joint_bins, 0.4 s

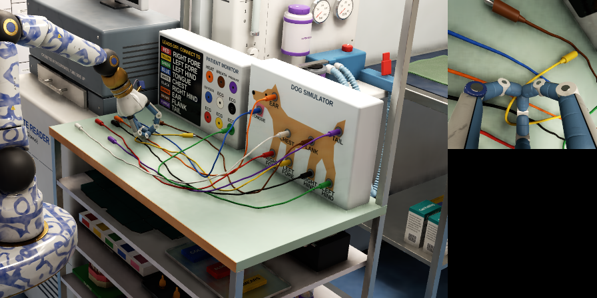R joints 95 -21 108 115 2 35 101, 517 101 10, 45 -20 -87, 4 -97 24, 0, tips 0 -9 133, 6 3 132, -7 5 133. Torso joints 369. Base. Camera -543 -1580 842, 57 72 -40, 80 -60 5

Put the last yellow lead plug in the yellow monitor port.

129 127 129 128 129 128 128 42 128 124 128 131 130 129 124 131 128 128 128 128 128
